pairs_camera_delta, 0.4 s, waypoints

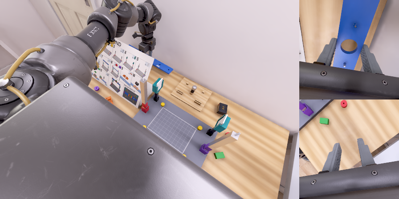R 496 219 371, -21 8 97, 89 -38 23, 34. L -14 -287 847, 0 51 86, 64 -66 39, 49. Base. Camera 633, 0 -51 -86

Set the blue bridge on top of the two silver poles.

R: position x=+0 y=+0 z=+0 | L: position x=+17 y=-18 z=-152 rotation rx=-0.5 ry=-0.3 rz=-0.4 grip=-10
